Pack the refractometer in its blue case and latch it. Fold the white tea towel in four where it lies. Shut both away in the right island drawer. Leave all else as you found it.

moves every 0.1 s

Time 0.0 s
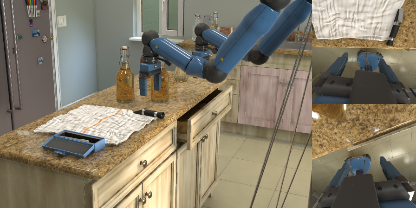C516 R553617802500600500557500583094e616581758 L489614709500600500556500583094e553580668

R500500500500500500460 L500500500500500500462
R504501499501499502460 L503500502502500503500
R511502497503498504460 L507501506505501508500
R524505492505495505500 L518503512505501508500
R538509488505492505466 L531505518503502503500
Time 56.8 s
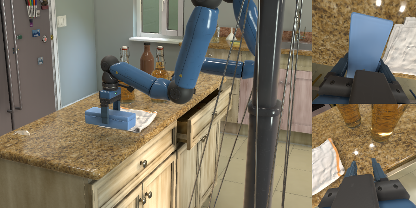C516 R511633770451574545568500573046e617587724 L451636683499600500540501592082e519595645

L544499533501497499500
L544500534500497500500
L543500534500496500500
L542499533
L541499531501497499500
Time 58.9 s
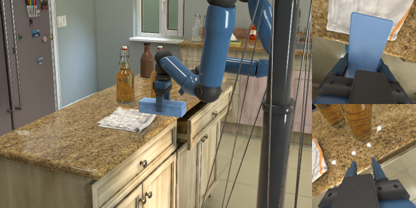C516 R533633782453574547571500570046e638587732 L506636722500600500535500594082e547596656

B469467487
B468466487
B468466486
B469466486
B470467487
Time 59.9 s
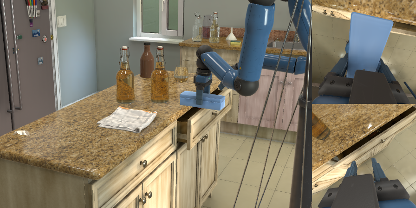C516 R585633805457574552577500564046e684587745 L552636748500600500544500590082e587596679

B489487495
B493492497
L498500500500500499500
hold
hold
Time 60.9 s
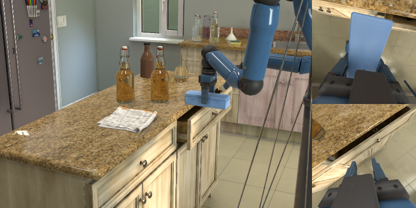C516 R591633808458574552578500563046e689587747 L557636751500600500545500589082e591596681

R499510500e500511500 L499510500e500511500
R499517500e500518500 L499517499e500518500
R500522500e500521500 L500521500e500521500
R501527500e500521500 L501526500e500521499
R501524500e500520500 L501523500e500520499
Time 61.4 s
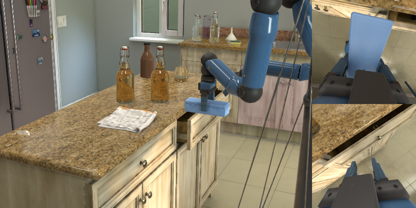C516 R591644808458574552578500563046e689596747 L557647751500600500545500589082e592605681

R500520500e500520500 L500519500e500520500
R500518499e500520500 L500518500e500520501
R500520499e500520500 L500519500e500520500
R500519500e500520500 L500518500e500520500
R500518500e500520500 L500518500e500520500
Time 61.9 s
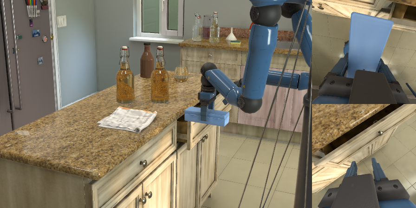C516 R591655808458574552578500563046e689607747 L557658751500600500545500589082e592616681

R500519500e500520500 L500518500e500520500
R500519500e500520500 L500518500e500520500
R500515500e500520500 L500514500e499520501
R500507500e500514500 L500507500e499514501
hold
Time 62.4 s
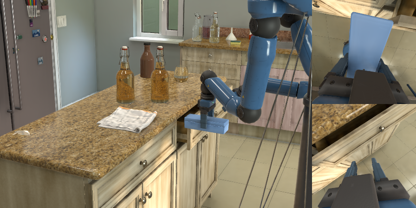C516 R591663808458574552578500563046e689617747 L557667751500600500545500589082e591627681

R501500500
hold
hold
R500501500
R499503503498498498500
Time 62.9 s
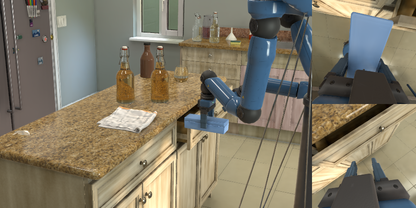C516 R591663808458575552578500563046e689617747 L557666751500600500545500589082e591626681

R499506508495496496500
R497511516491493493500
R496516524487489491500
R495519530483486489500 L500499500
R495520533482484488500
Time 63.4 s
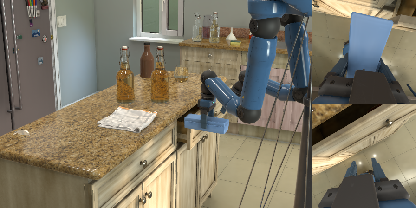C516 R589670818463588529567504574046e668624745 L557666751500600500545500589082e591626681

R496518534485485491500
R499516535489488496500
R502514535494492503500
R503511534499495509500
R504509534504499516500
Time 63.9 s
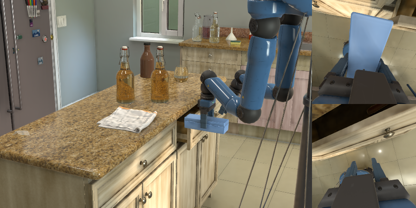C516 R589679839457590506549518585046e649628763 L557666751500600500545500589082e591626681

R504508535507502521500
R505507535508503523500
R506506536509503523500
R506506535509504522500
R506505531508504519500
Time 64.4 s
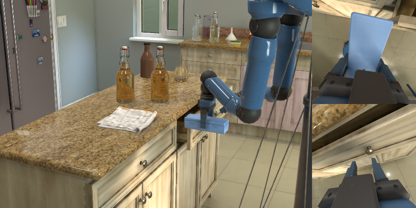C516 R592683858425563521545525586046e649627768 L557666751500600500545500589082e591626681

R504503522505502514500
R503501513503501508500
R502500506502501504500
R501500502
hold
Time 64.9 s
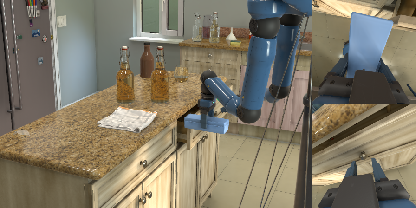C516 R594684864419553525544526586046e648627774 L557666751500600500545500589082e591626681

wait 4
R499500499
hold
hold
hold
R497502500
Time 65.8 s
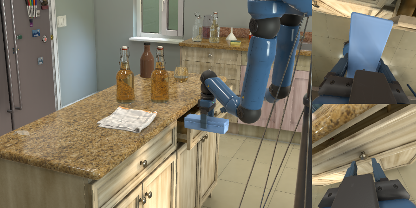C516 R593684864419553525544526586046e648627774 L557666751500600500545500589082e591626681

R491506501
R485510503
R481513504
R482512504
R485509503
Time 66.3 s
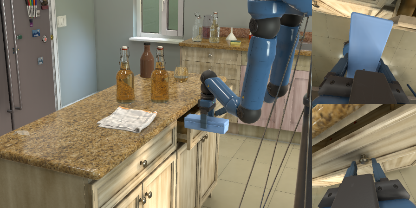C516 R585690865419553525544526586046e646626779 L557666751500600500545500589082e591626681

R491506502500500500460
R497502501500500500460
R500500500500500500460
hold
hold
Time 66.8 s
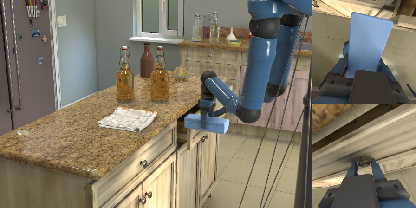C516 R583691866419553525544526586036e646626781 L557666751500600500545500589082e591626681

R500499499500500500464
hold
hold
R502499498
R506499496
R512499492
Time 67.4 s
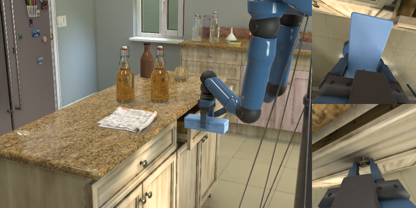C516 R583691866419553525544526586034e646626780 L557667751500600500545500589082e591627681

R519499489
R525500485499499498500
R531500482498499496500
R536500479497498493500
R541500476495497490500
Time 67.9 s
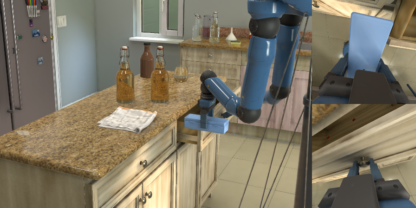C516 R598691859422558523544525586034e649627771 L557667751500600500545500589082e591627681

R544501474494496489500
R546501473493496489500
R546501471494497490500
R546501471494497491500
R545501471494496492500
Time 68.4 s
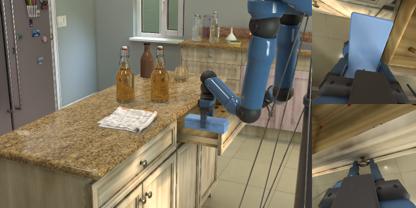C516 R623692847434574513544524586034e649628763 L557667752500600500545500589082e591626681

R545501471495495493500
R542501472495495495500
R537501475496494496500
R529501480496493498500
R521501484
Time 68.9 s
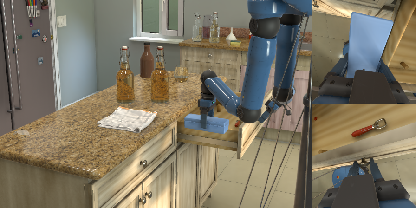C516 R644692838441580506541524588034e649628762 L557666751500600500545500589082e591626681

R512501488498496500513
R504501492
R499501495
R499501496
hold
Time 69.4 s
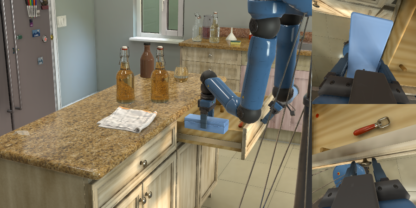C516 R648692834441580503538525589047e649628763 L557666751500600500545500589082e591626681

hold
hold
hold
hold
hold
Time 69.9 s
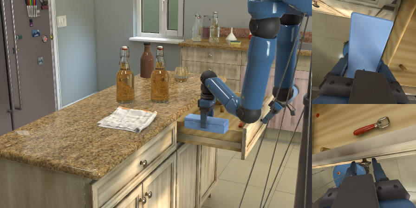C516 R648692835441580502537526589047e649628763 L557666751500600500545500589082e591626681

R504493500
R509486501
R514477505501499498500
R517469512503498496500
R516462523505496493500
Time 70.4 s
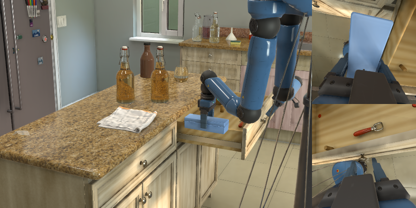C516 R655680838444583503537521591047e650628765 L557666751500600500545500589082e591626681

R513458533506493490500
R510458538509492488500
R507460539511492488500
R499465540510491490500
R490469541508489492500
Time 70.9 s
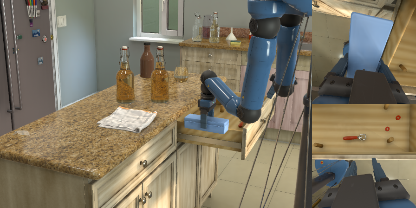C516 R658659860462592510524499597047e655626778 L557666751500600500545500589082e591626681

R480475542506488493500
R472480544506487494500
R468483545506486495500
R467483544505486495500
R469484541506486495500
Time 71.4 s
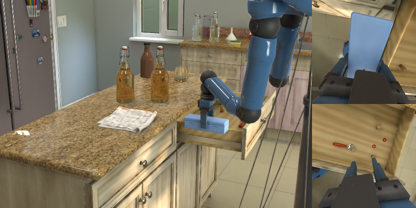C516 R642648884470595511497488599047e654620800 L557666751500600500545500589082e591626681

R472485537506488496500
R481490526505492497500
R489494515503495499500
R495497507502498500500
R499498503501499500500
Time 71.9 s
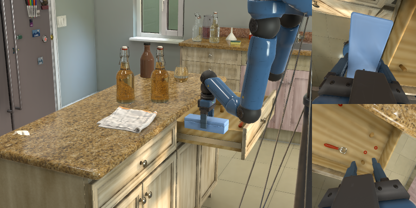C516 R634645895472595513485482597047e650614811 L557666751500600500545500589082e591626681

R500499500
hold
hold
hold
L503499506
L506499514
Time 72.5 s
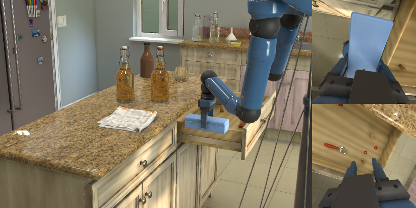C516 R634644895472595513484482597047e650614811 L558666752500600500545500589082e591626682

L511499527
L515499538500499500500
L518499545
L519499548
L519498549
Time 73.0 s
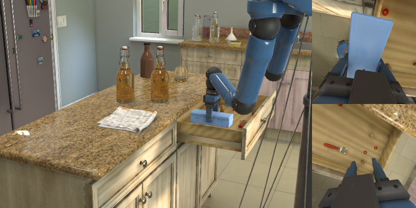C516 R634644895472595513484482597047e650614811 L566667773500600499544501590082e589622697

L519498548501499500500
L518501544
L516506539
L511515528
L507524516
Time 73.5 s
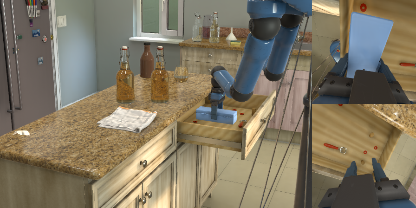C516 R634645895472595513484482597047e650614811 L576672795500600500543500590082e589614716

L503533506
L500536501
L499538499
L499536499
L500529499
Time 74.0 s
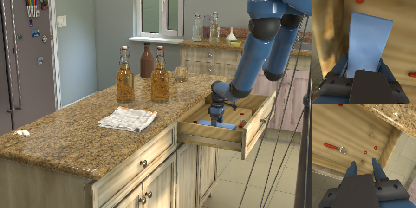C516 R634644895472595513484482597047e650614811 L576692796500600500543500590082e589611720

L500522499
L500515500
L500511499500500500510
L500506499500499500508
hold
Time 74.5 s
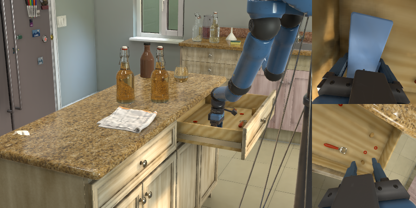C516 R634644895472595513484482597047e650614811 L576698796500600500542500591092e588609723

L500499500500500500500
L500499499
L500493500
L500486500
L500475500
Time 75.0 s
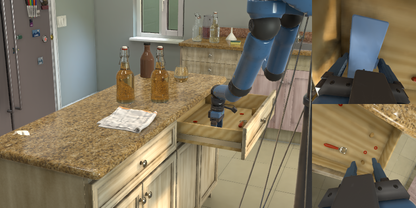C516 R634645895472595513484482597047e650614811 L576694796500600500543500590090e589610722

L500469499
L500472499
L500482499
L500491500
hold
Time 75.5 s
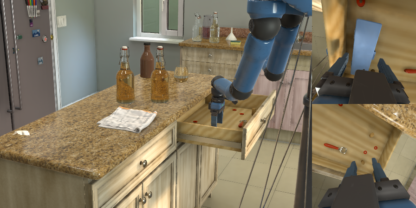C516 R634644895472595513484482597047e650614811 L576683796500600500543500590090e589612718

hold
R495499496500499499500 L499493499500501500500
R488498490500497499500 L498484498500503500500
R477496481500493498500 L496472496501505500500
R468494474501490497500 L494461494502506500500
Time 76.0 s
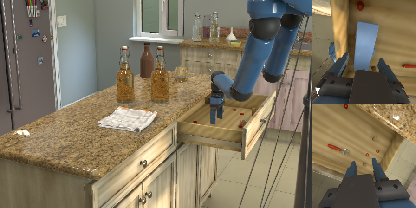C516 R627643889473596511477482596047e648615809 L575674795500600501548499588090e589614716

R460493469504489497500 L492452493504508501500
R457493466506488498500 L491448492505509502500
R457493463506488498500 L490451489506509502500
R459494461506489499507 L489457487506509503465
R461495457505490500500 L485467482506510504500
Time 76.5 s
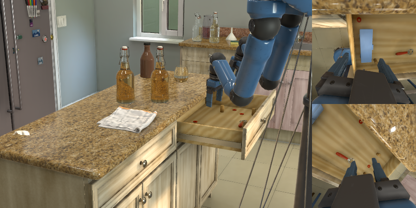C516 R604640870474595517457473586047e640621795 L569649790497599513562492578090e588617710

R463496452504491500500 L482475478506510504500
R465496447503493500500 L479485473505510504500
R466497444501493501500 L477492469504510505500
R467498443500493501500 L476495467504510506500
R468498443500494502500 L476495467503510507500
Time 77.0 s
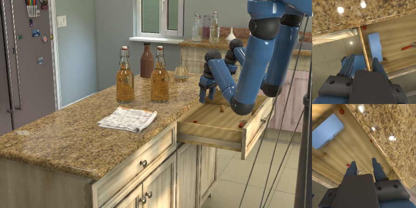C516 R584638840472594517445470578047e640626777 L557642774491597523577491564055e587623696

R468498443500494502500 L476495467501510507500
R467498443500494502500 L476495467500510506500
R467498443499494502500 L476496467500510506500
R467498442498493502500 L476496467500510507500
R467499442497493501500 L476495467499510508500
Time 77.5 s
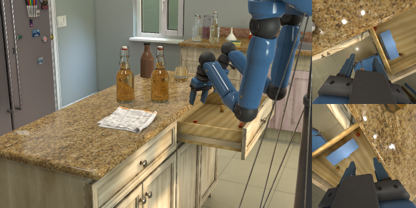C516 R568637812468594514438468572054e643627768 L545640758485595527587500549055e589626684

R466499442497494500500 L476495466498510508500
R466498443497494500500 L476495466497509508500
R467498442497493500500 L476496466496509507500
R467498443497493500500 L476496466495510507500
R466498445497493499500 L475496466494510506500
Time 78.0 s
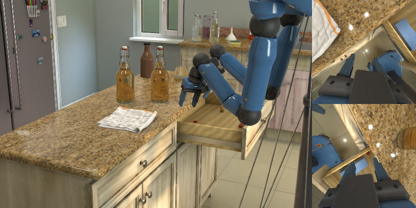C516 R548636777467594505429471564054e634626766 L530637737476594525594516529055e590627676

R464498451498493499500 L471496467494510507500
R462499457498493498500 L467496468494510507500
R459500465499492496500 L463498467492511506500
R456499473500491495500 L459499467491512505500
R455500481501491494500 L455499468490513505500
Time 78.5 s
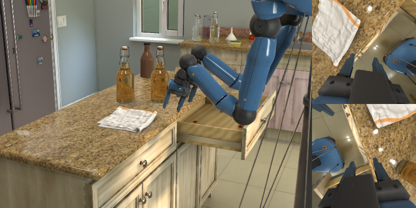C516 R527636758473596500418477553054e614620761 L510636719471594518596529506055e585626676

R454500486501491492500 L452499469490514504500
R454499487501490490500 L452500469490514502500
R455499488501490490500 L453500469490513501500
R458500489502491491500 L457500471491513499500
R463499490502493492500 L462500474493512498500
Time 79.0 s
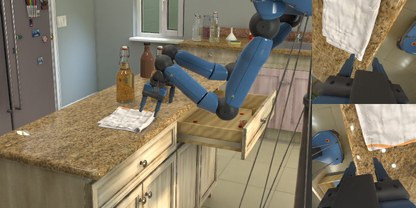C516 R503637751491600500407492537054e587603758 L484636703473596509593528476055e568622678

R474498493501495492500 L473499482495508499500
R486498497500497493500 L485499490497505501500
R494498500500498496500 L494499496498502500500
R498499501 L499499499
L500499500
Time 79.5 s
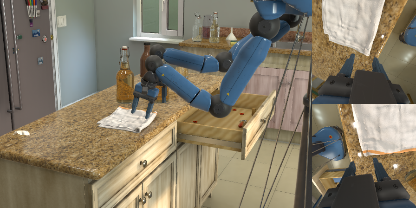C516 R497636749500600500405500533054e576590756 L478636698475597506591526469055e560619678

L500499500500500500500
hold
hold
L500500500
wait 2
R501499501
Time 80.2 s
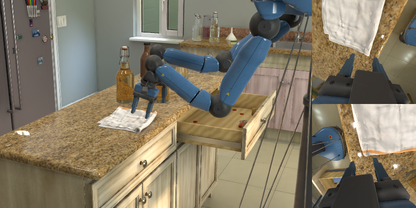C516 R497636749500600500406500533054e576590756 L478636698475597506591526469055e560619678

hold
R500499500
hold
hold
R497506497 L500506503499500498500
R494514494 L499513508499500495500
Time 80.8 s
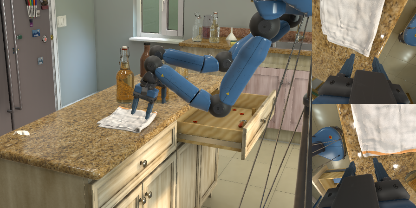C516 R496638749500600500406500533054e575589756 L478638699477597506592524469055e560619678

R489523491500499500500 L499523513498500490500
R485529488 L499530515497499486500
R488529491500499500500 L500529512497499487500
R493525495 L501525507498499489500
R498519497499499502500 L501520502498500493500
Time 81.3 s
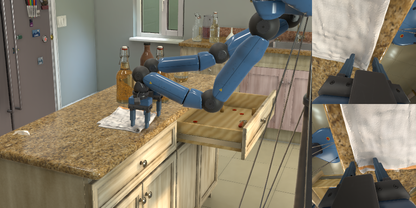C516 R491652744500600500405500531054e569578754 L478653705499600501595501469055e553615682

R500514499 L501514500499500497500
R501508500500500502500 L502507500
R501504500
hold
R500503500500500499460 L500504500500500499460
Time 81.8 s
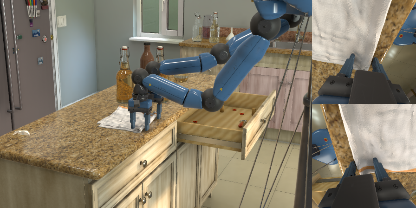C516 R491654744497600500405497531054e570579754 L478654705499600501595501469055e553614682

R500503500500500499460 L501504500500500499460
R500503500500500499460 L501504499499500499460
R501503500499500499460 L501504499499501499460
R502503500499500499490 L501504499499501499490
R502504501500500499490 L501504499499500499492
